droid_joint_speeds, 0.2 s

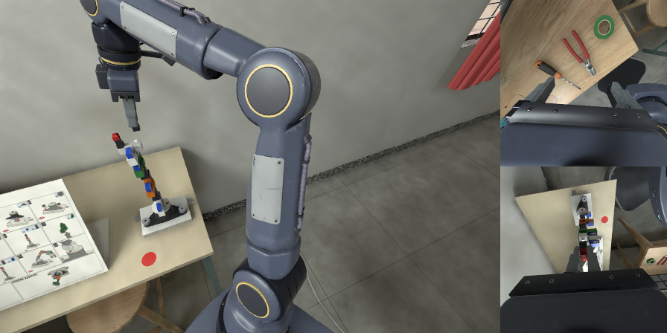R joints 4 13 11 66 -13 95 130, 469 -271 408, 12 17 -98, -81 59 0, 12. L joints -28 -34 -51 112 -45 85 -7, 191 471 234, 0 0 -100, 17 -99 0, 110. Torso joints 422. Base. Camera 15 -65 715, 37 -56 -74, -83 -56 0

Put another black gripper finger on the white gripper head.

[-0.05, 0.09, 0.01, 0.06, -0.03, -0.11, 0.09, 1.00, 0.00, 0.00, 0.00, 0.00, 0.00, 0.00, 0.00, 0.00, 0.000, 0.000, 0.000, 0.00]
